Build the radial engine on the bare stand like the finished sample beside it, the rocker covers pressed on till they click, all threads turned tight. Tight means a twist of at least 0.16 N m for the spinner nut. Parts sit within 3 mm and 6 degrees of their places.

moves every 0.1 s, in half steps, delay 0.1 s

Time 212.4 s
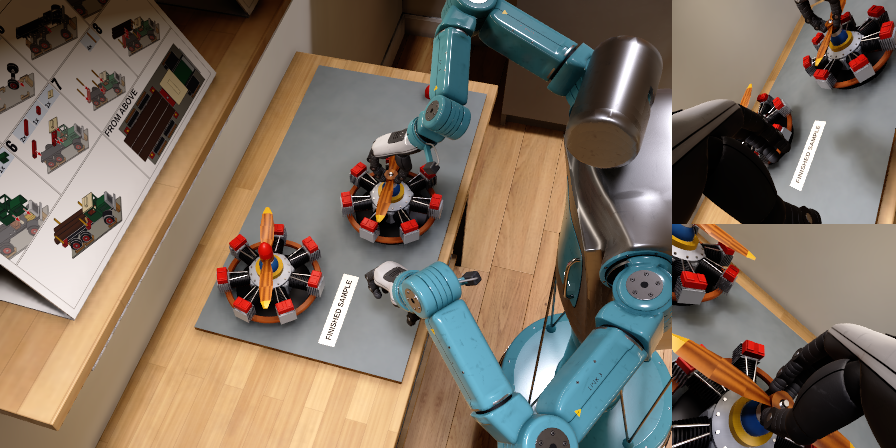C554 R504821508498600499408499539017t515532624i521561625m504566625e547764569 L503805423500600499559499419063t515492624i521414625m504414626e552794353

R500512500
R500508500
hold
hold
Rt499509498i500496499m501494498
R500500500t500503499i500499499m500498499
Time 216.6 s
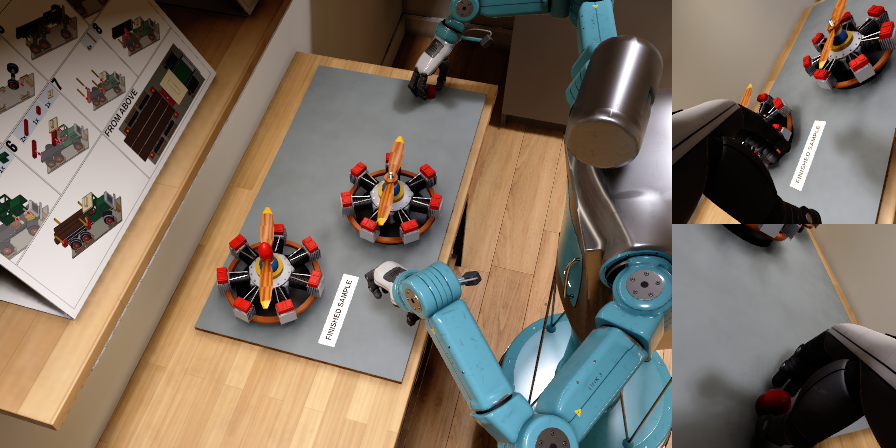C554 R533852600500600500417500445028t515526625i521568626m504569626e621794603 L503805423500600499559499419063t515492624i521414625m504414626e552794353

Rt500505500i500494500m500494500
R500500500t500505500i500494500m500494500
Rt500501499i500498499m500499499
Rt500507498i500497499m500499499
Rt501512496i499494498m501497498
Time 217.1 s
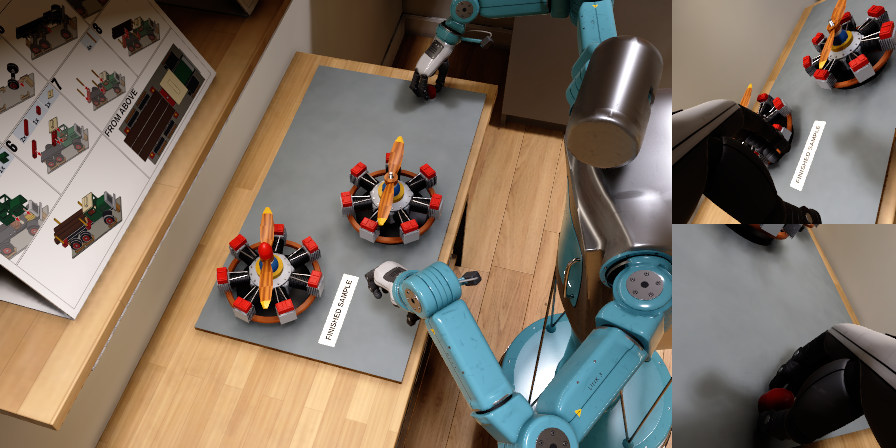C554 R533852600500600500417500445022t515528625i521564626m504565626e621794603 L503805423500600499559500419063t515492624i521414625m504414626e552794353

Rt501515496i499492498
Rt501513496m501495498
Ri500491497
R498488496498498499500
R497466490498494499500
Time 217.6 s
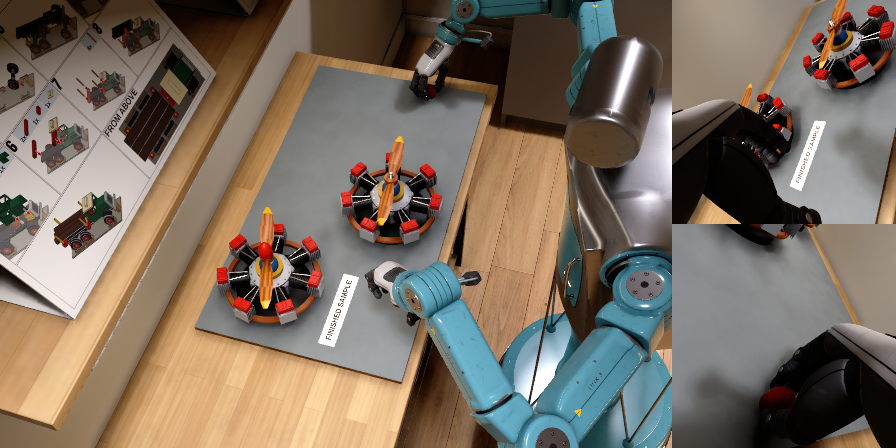C554 R533851600500600500417500445019t516530624i521564625m504565625e620794603 L503805423500600499559499419063t515492624i521414625m504414626e552794353

R491446469500480500500t501511497i499493498
R479436437500460500500t500509498i499495499m500496499
R471434414500442500500
R468436405500436500500
R469440400500434500500i500494498
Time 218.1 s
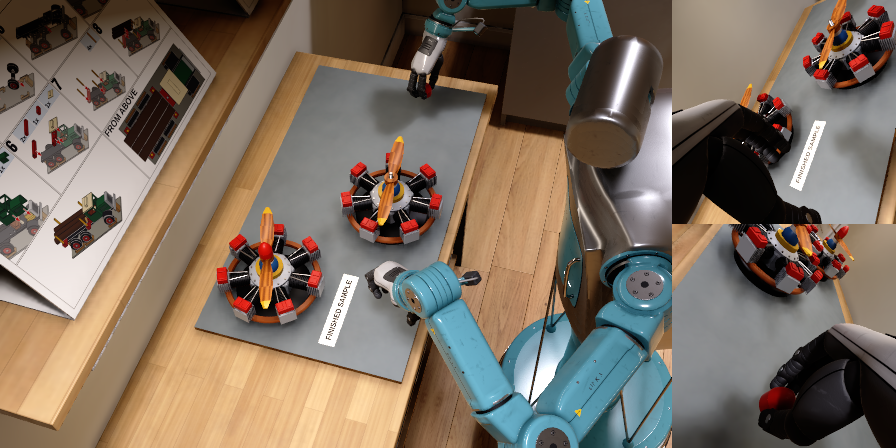C554 R528835583500600500443500418020t515530624i521564626m504565625e609789605 L503805423500600499559499419063t515492624i521414625m504414626e552794353

R468442398500432500500t501510497i500493498
R468442398498432499500
R467444399498432499500t501511497e395448478
R467446399500432500500e390446464
R467448396500432500500t501512497i499492498m500495498e389448448
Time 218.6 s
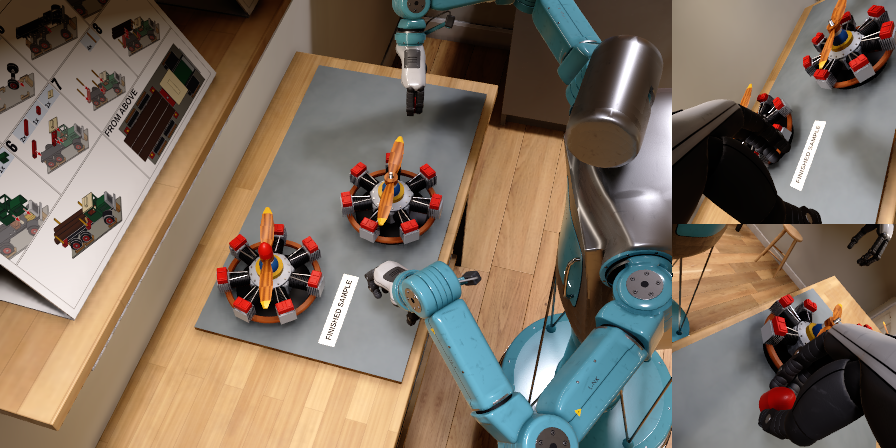C554 R519820557500600501502501400020t516530624i522564625m504565625e582777600 L503805423500600499559499419063t515492624i521414625m504414626e552793353

R466452394498430499500t501513497e388452436
R466454394500430500500e388458423
R465458392500430500500e393466409
R466462391500428500500e395470393
R464474390500426500500e401482375
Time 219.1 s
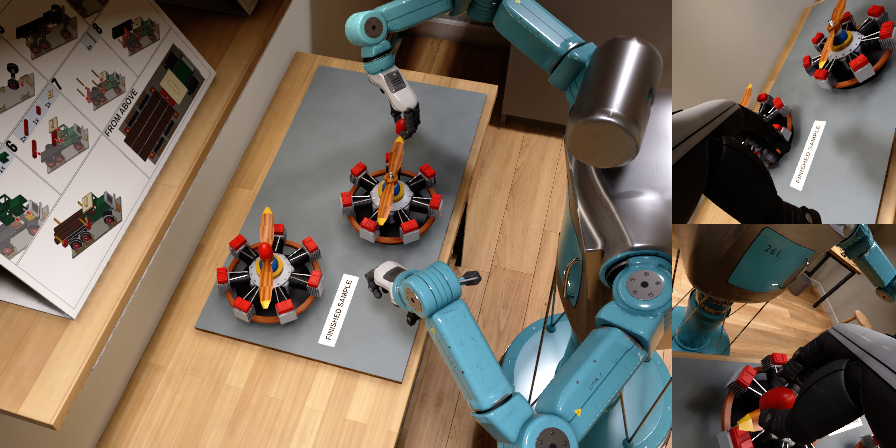C554 R510809529500600501562500422019t516530624i521564626m504565625e553766578 L503805423500600499559499419063t515492624i521414625m504414626e552794353

R464492390500426500500e413492365
R472516410499442502500
R486538445499466502500
R495542479500486500500
R498522496500496500500
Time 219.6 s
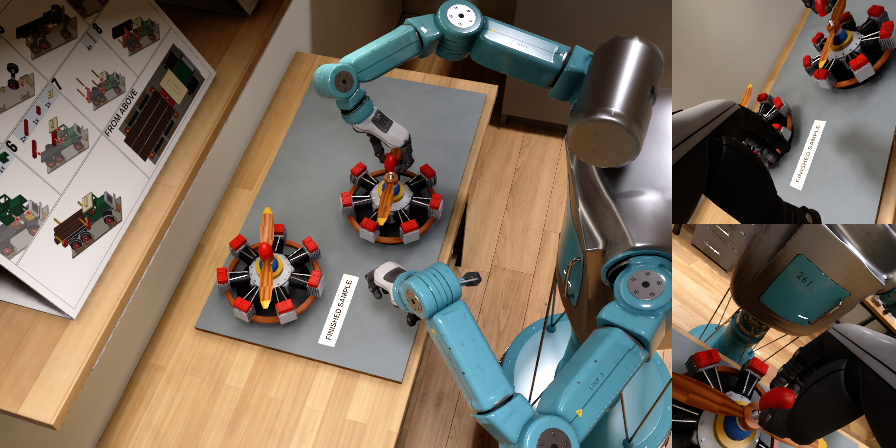C554 R505813510501600500589500455019t516530624i521564626m504565625e539768555 L503805423500600499559499419063t515492624i521414625m504414626e552793353

hold
R500500500
hold
hold
hold
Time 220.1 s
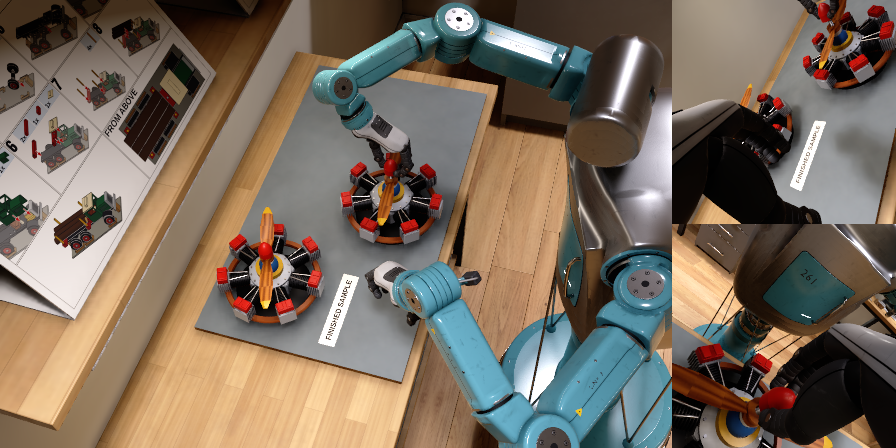C554 R505814510500600500589500455019t516530624i521564626m504565625e539769555 L503805423500600499559499419063t515492624i521414625m504414626e552793353

R500502500
R499506502
R499510502
R499512502
R500512500
R502512501
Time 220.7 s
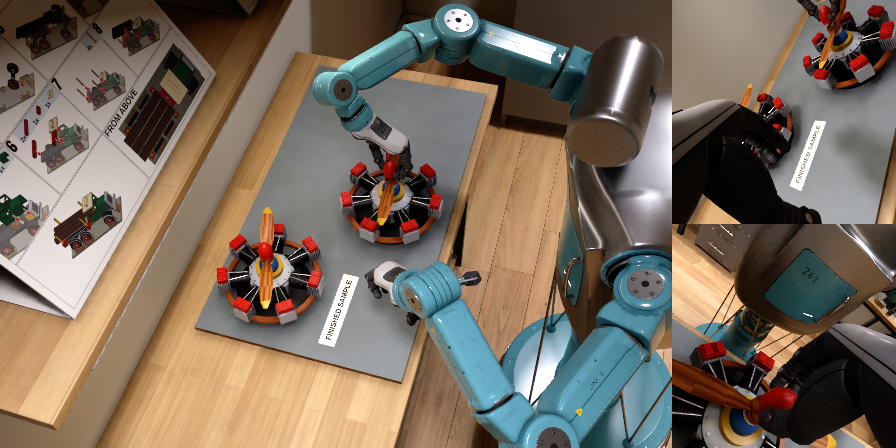C554 R504816510500600500589500455019t516530624i521564626m504565625e539770555 L503805423500600499559499419063t515492624i521414625m504414626e552793353

R500512500
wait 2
Rt500510497
Rt500508498i500494498m500496499
hold
Rt500510497i500493497m500495498
R499500502500502500500t500508498i499494499m500496499
R499500502499524502500e509492521
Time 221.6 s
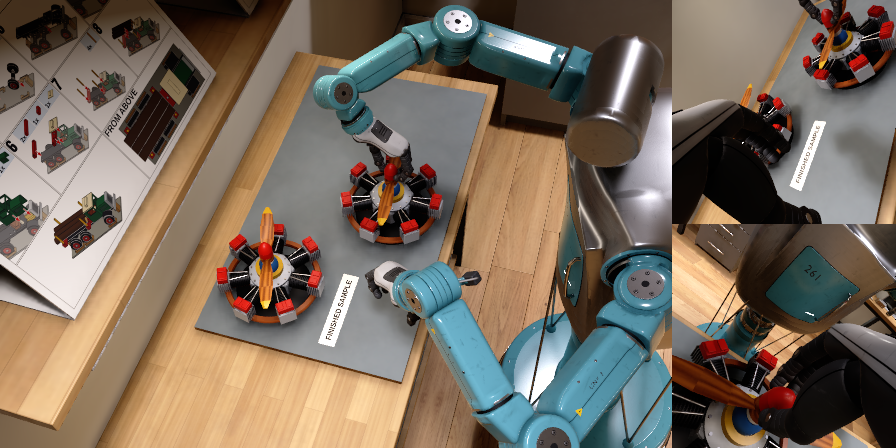C554 R505817510500600500589500455019t516530624i522564625m504565625e539771556 L503805423500600499559500419063t515492624i521414625m504414626e552793353

R499500502499552502500t500509497i499493498m500495498
R499502502500580500500t500511497i500492497
R500502503500598500500t501512497i500491497m501494498e550490584
R500500503500608500500
R500500503500612500500e569474578 Le499502502
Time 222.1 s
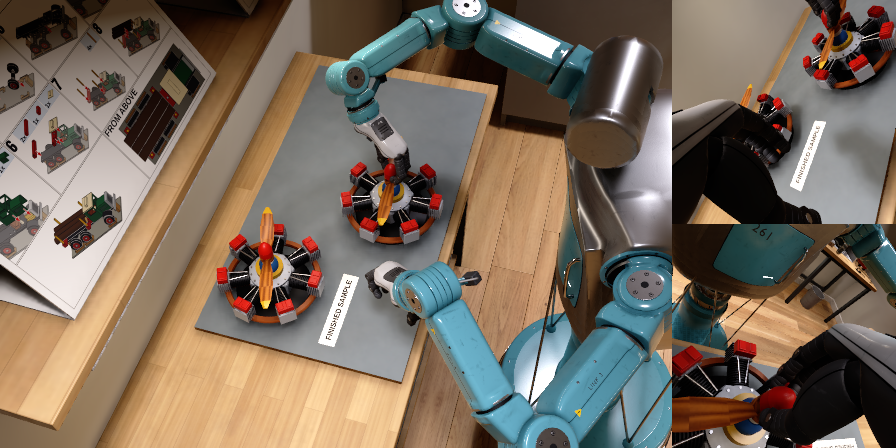C554 R505818510500600501547501412019t515531624i522564625m504565625e549768573 L503805423500600500559500419063t515492624i521414625m504414626e552794353

R500500503500612500500t501511497
R502502501499610502500e567454547
R502502501499602502500
R502500501499590502500
R502500501498582499500e536424482
